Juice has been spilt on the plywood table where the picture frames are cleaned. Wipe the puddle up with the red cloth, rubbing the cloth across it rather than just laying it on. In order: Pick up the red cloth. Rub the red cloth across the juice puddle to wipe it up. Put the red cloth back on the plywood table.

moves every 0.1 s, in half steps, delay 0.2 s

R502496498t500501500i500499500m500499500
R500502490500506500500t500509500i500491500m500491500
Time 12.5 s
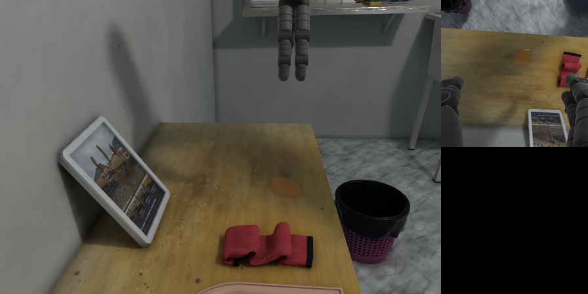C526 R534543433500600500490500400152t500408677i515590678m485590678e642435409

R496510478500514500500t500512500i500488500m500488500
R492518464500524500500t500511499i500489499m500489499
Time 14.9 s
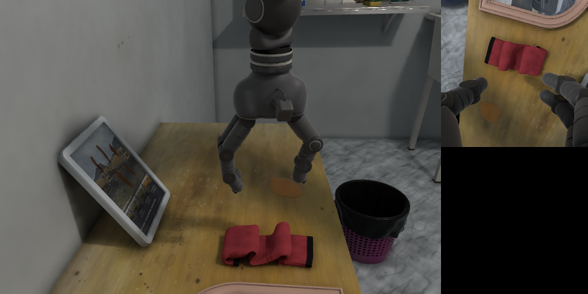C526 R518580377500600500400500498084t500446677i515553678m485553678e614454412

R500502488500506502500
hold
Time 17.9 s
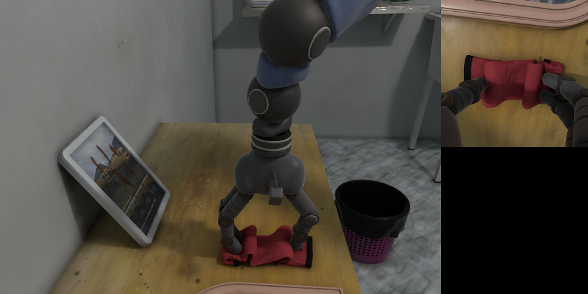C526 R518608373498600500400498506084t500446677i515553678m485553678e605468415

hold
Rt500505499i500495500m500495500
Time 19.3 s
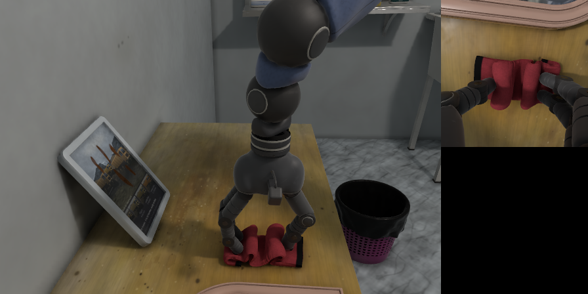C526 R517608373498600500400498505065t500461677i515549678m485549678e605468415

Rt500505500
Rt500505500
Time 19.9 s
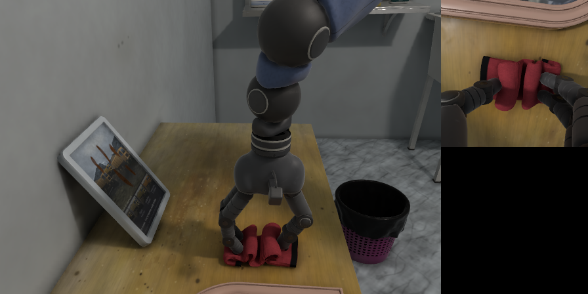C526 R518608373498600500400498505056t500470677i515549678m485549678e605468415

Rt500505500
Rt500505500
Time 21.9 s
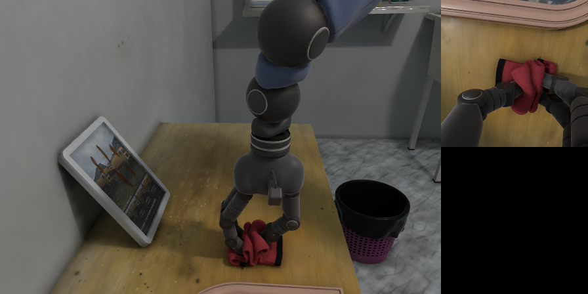C526 R518607373498600500400498505014t500504671i515541677m485540677e605467415

R514418520t500515492i500484497m500484497
R528422540i500483497m500484497
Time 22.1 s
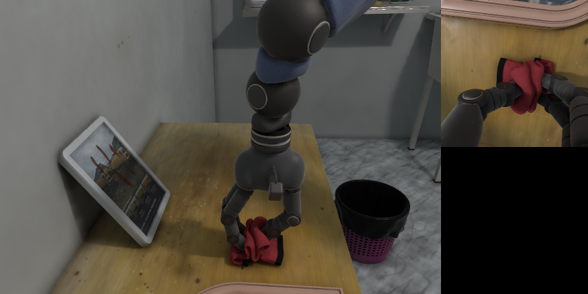C526 R518603374499600500400499505014t500503672i515539677m485539677e607465414

R542446566
R550476584e568518540
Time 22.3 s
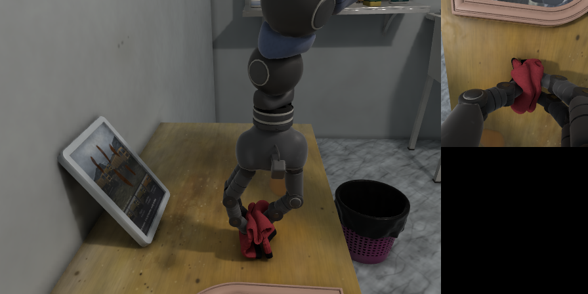C526 R520594378499600500400499505013t500503673i515539678m485539677e613462416

R552490590e568528542
R552496590e568530540
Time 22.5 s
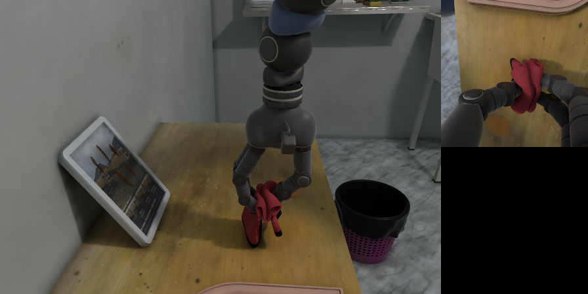C526 R525591386499600500400499505013t500503673i515539678m485539677e621463420

R554498588m500484497
R552510584
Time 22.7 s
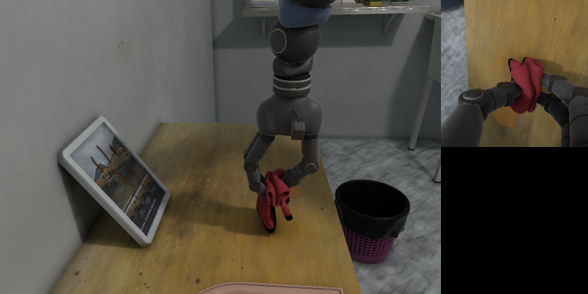C526 R531591396499600499400500505013t500503673i515539678m485539677e629466425

R546534576
R534556558
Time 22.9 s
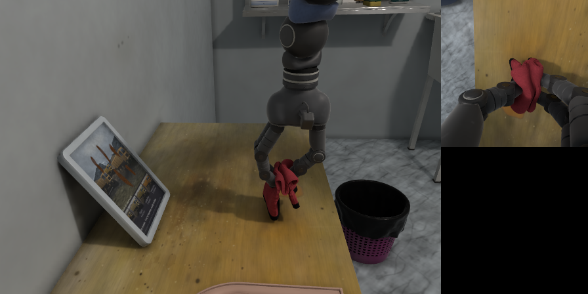C526 R536592405499600499400499505013t500503673i515539678m485539677e637469429

R518566532
R508560510
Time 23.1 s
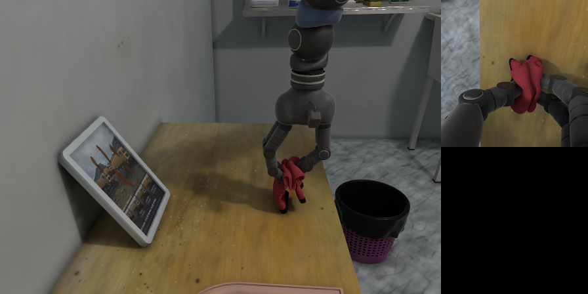C526 R540598411500600499400500505013t500503673i515539678m485539677e640474432

R504544500
R502524498
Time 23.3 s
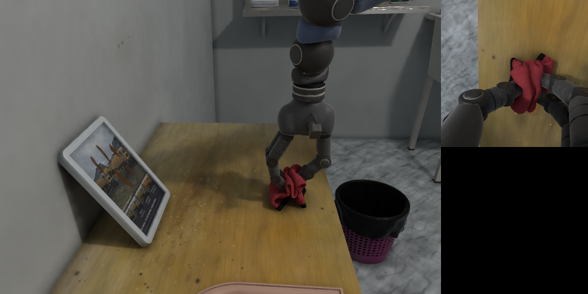C526 R541605413500600499400500505013t500503673i515539678m485539677e639477432

R502510498
hold
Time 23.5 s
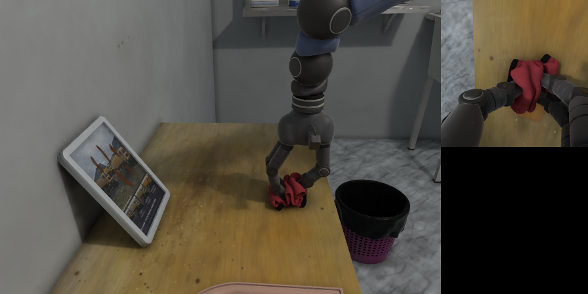C526 R541608413500600500400500505013t500503673i515539678m485539677e639477433

hold
hold
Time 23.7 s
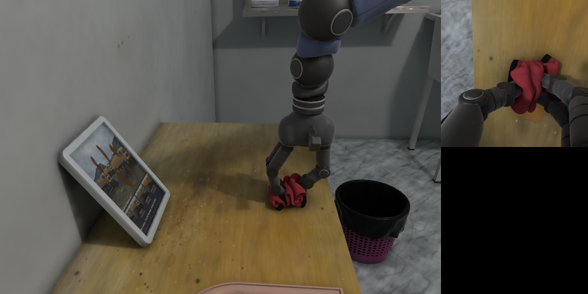C526 R541608413499600500400499505013t500503672i515539678m485539677e639478433

hold
R502504528
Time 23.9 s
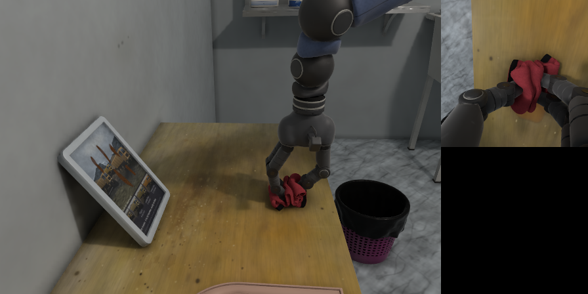C526 R541608413499600500400499505013t500503672i515539678m485539677e639478433

R500504558
R496504578
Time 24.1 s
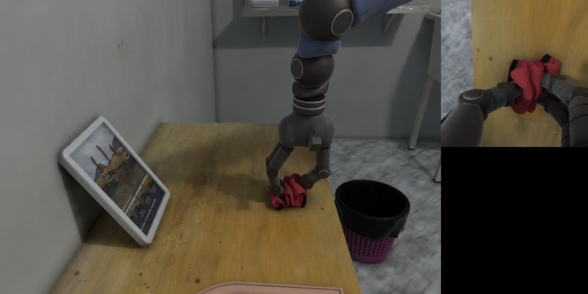C526 R540608415499600500400499505013t500503673i515539678m485539677e640478433

R488502578
R468502558
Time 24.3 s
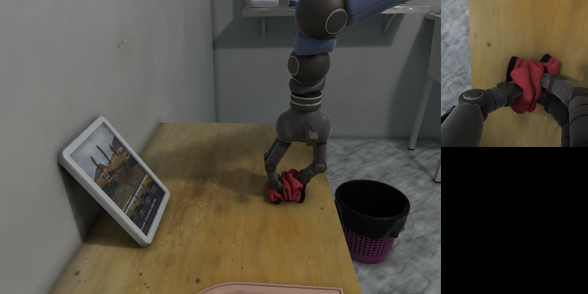C526 R540608422499600499400499505013t500503673i515539678m485539677e641479434

R454504526
R468502478m500484497
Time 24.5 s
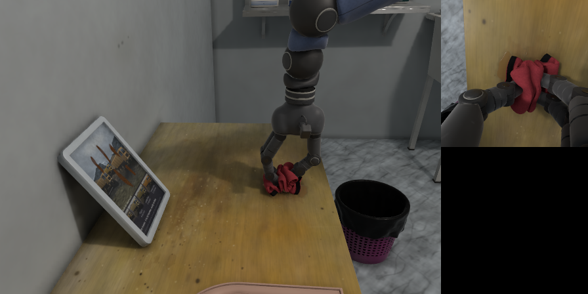C526 R537608429499600499400499505013t500503673i515538677m485538677e638479433

R496502438i500484497
R530502422e510510506
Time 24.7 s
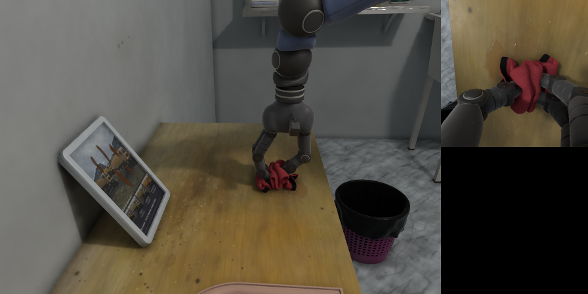C526 R533608429499600500400500505013t500503673i515538677m485538677e634477431

R552502428500500498500e532518516
R570502456
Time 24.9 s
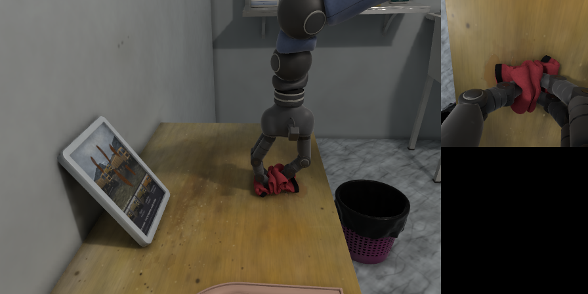C526 R535608421499600500400499506013t500503673i515538678m485538677e635477432

R574502488
R554502530
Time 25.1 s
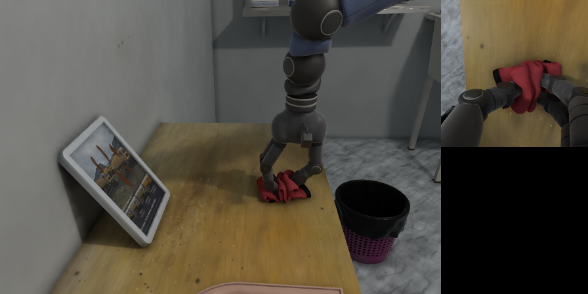C526 R541608416499600501400499506013t500503673i515539678m485538677e641479434

R526502564
R492502578
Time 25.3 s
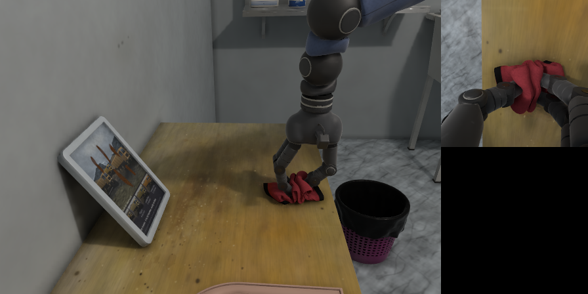C526 R547608418498600500400498505013t500503673i515539678m485538677e648483436

R468500574
R446502560
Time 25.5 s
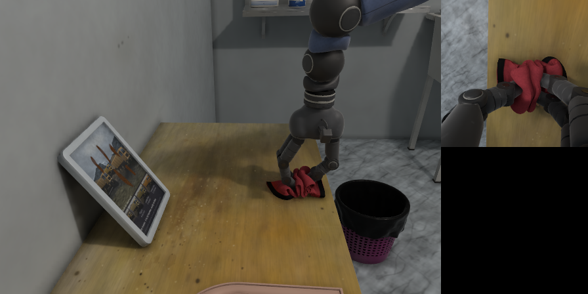C526 R547608426499600499400499505013t500503673i515538678m485538677e649484437

R432502542
R428502506
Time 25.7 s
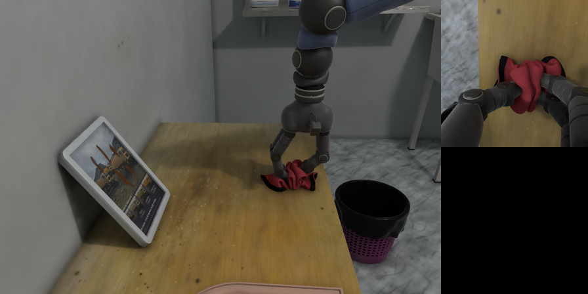C526 R542608433500600499400500505012t500503673i515538677m485538677e643481435

R436502468
R460502434
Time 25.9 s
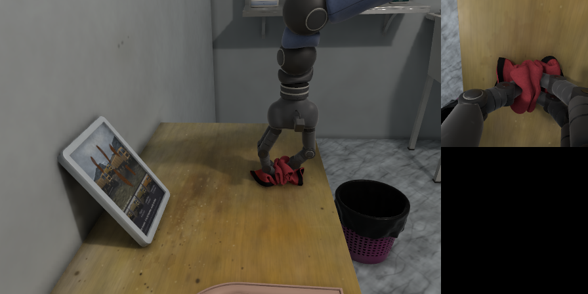C526 R534608435500600499400500506012t500503673i515538677m485538677e635478432

R488502418
R516502412
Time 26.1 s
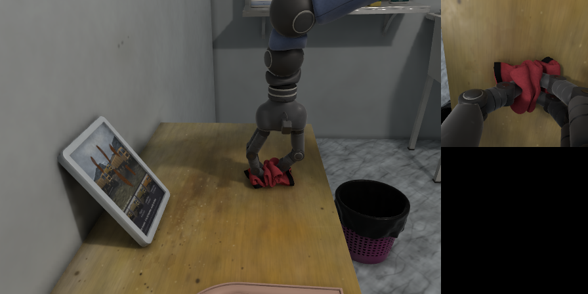C526 R529608429500600500400500506012t500503673i515538677m485538677e630476430

R536502416
R556502430
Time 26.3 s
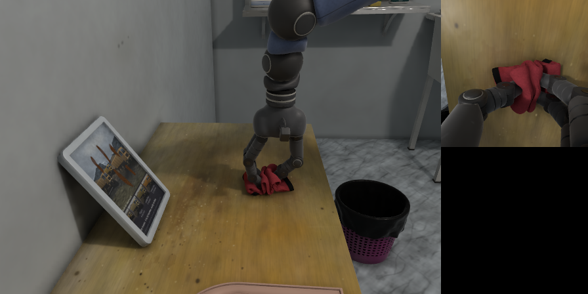C526 R530608421499600501400499506013t500503673i515538677m485538677e630476430

R572502448e552526524
R582502474
